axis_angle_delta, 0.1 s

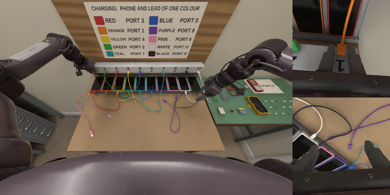R 460 -310 195, 16 23 -96, -82 57 0, 84. L 699 397 152, 39 0 -92, 0 100 0, 24. Base. Head 0 55. Camera 126 0 638, 57 0 -82, 0 -100 0

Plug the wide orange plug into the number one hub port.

right position: 3.5 2.7 -0.5; rotation: 0.07 -0.07 -0.99 19.4; gripper: 5.6
left position: 0.1 0.0 -0.2; rotation: -0.56 0.01 -0.83 0.1; gripper: 2.9
